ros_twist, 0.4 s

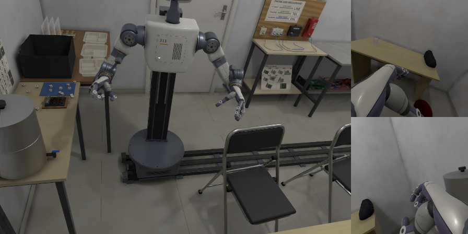R 522 -295 309, 80 43 -42, 59 -69 41, 26, tips 16 15 110, 17 67 108, 6 44 74, -10 40 67, -21 39 60. L 495 263 274, 52 -65 -56, -81 -58 -7, 96, tips 15 12 123, 21 -106 124, 4 -106 125, -13 -107 122, -28 -104 102. Base. Camera 1414 -153 955, -77 15 -62, 8 99 13

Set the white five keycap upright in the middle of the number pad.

right_twist: {linear: {x: 0.000, y: 0.000, z: 0.000}, angular: {x: 0.00, y: 0.00, z: 0.00}}
right_gripper: {position: 0.011}
right_thumb: {thumb_x: 0.003, thumb_y: 0.019, thumb_z: -0.003}
right_index: {index_x: 0.002, index_y: -0.004, index_z: 0.000}
right_middle: {middle_x: 0.000, middle_y: 0.000, middle_z: 0.000}
right_ring: {ring_x: 0.000, ring_y: 0.000, ring_z: 0.000}
right_little: {little_x: 0.000, little_y: 0.000, little_z: 0.000}
left_twist: {linear: {x: 0.000, y: 0.000, z: 0.000}, angular: {x: 0.00, y: 0.00, z: 0.00}}
left_gripper: {position: 0.096}
left_thumb: {thumb_x: 0.000, thumb_y: 0.000, thumb_z: 0.000}
left_index: {index_x: 0.000, index_y: 0.000, index_z: 0.000}
left_middle: {middle_x: 0.000, middle_y: 0.000, middle_z: 0.000}
left_ring: {ring_x: 0.000, ring_y: 0.000, ring_z: 0.000}
left_little: {little_x: 0.000, little_y: 0.000, little_z: 0.000}
cmd_vel: {linear: {x: 0.000, y: 0.000}, angular: {z: 0.000}}
